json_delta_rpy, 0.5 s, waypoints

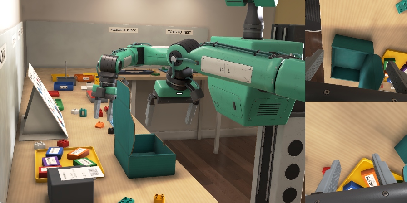R 569 -188 115, 14 13 -98, -67 75 0, 55. L 456 271 219, 3 -36 -93, 100 5 1, 110. Base. Camera 803 1257 495, -28 -94 -21, -96 28 4

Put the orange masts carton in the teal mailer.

{"right": {"position": {"x": 95.3, "y": 118.3, "z": -44.6}, "rotation": {"roll": -0.9, "pitch": 1.1, "yaw": 11.7}}, "left": {"position": {"x": -0.3, "y": 0.9, "z": -0.8}}, "base": {"forward": -0.1, "left": 0.0, "turn_left": 0.0}}
